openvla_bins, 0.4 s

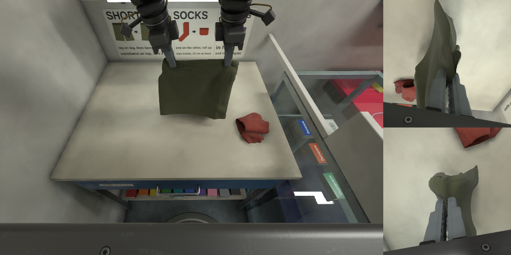R 116 -217 520, 7 49 87, 1 87 -50, 4. L -62 -213 520, 21 48 85, -1 -87 49, 6. Base. Head 0 54. Camera 696, 0 -58 -81

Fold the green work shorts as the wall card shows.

128 128 128 128 128 128 0 128 128 128 128 128 129 11 128 128 128 128 128
